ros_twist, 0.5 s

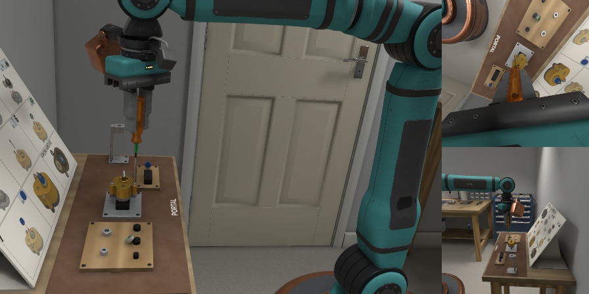R 649 19 175, 0 0 -100, 77 64 0, 19. Camera 691 760 433, -24 -90 -36, -97 22 11

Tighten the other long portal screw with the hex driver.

twist: {linear: {x: 0.002, y: -0.001, z: 0.000}, angular: {x: 0.00, y: 0.00, z: -2.10}}
gripper: {position: 0.000}
